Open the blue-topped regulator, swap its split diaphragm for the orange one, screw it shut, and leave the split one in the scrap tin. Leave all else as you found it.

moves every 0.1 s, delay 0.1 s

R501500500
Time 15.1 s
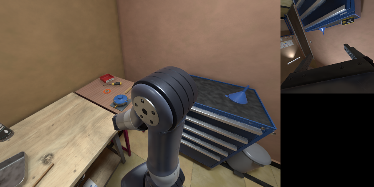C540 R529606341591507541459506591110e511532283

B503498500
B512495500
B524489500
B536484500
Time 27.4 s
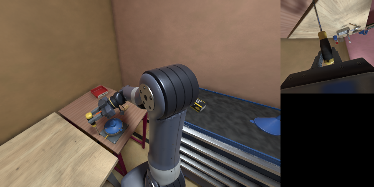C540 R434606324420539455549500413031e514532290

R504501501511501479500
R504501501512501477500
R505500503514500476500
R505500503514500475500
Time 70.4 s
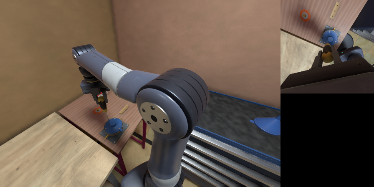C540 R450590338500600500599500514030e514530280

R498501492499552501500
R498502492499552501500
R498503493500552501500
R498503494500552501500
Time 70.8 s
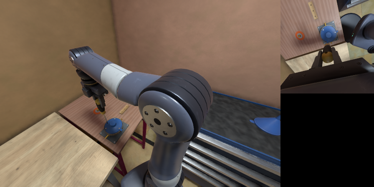C540 R449591334500600500580500440030e515530279

R499503495500552501500
R500504496500552501500
R500505497500553501500
R500504498500549500500
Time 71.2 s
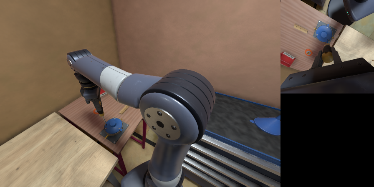C540 R448593332500600500514500401030e515530278

R501502499499530500500
hold
hold
R501500500
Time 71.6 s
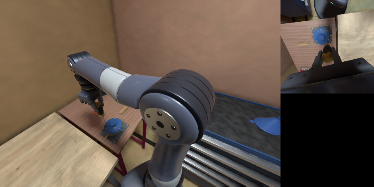C540 R448594331500600499468500405030e515530279

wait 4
R501499500500501500500
hold
hold
R497503499
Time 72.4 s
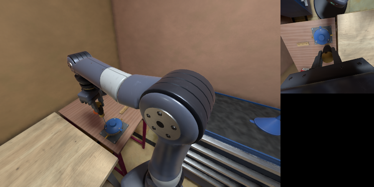C540 R448594331500600499467500405030e515530279

R493506498
R495507499
R499507500
R501507500
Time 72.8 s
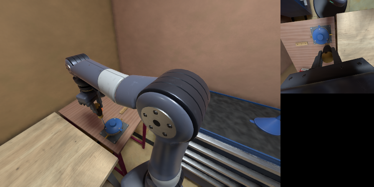C540 R446597331500600499467500405030e514530279

R501506500
R501506500
R501506500500496500500
R501503499500475500500
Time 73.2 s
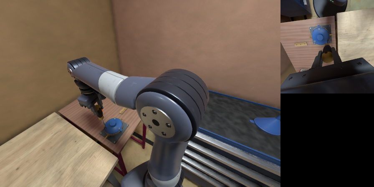C540 R446600331500600500467500405030e513530279

R501503500500453499500
R500503500500444499500
R500503500500442499500
R501502499500440499500
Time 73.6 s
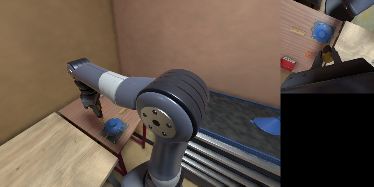C540 R446600331500600500523500403030e513530280

R501502499500441499500
R501502500500440499500
R501502500499442499500
R501502500499442499500
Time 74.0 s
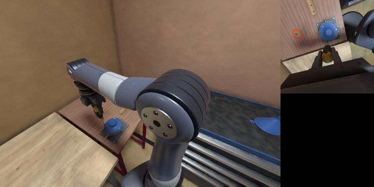C540 R446600331500600501590501457030e514530279

R501502499500440499500
R501502499500440499500
R501502499499440499500
R501502500499440498500
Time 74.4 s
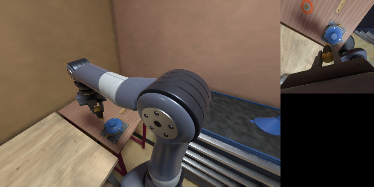C540 R446600331499600501591500541030e514530279

R501502500499440498500
R501502499500441499500
R502502499500442499500
R502502500500440498500
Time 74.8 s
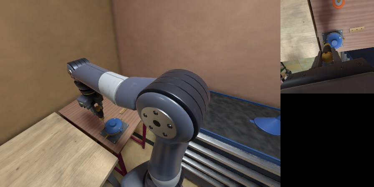C540 R446600331499600501527499596030e514530279

R501502500499441498500
R501502500500440498500
R502502500500441499500
R502502500500441499500
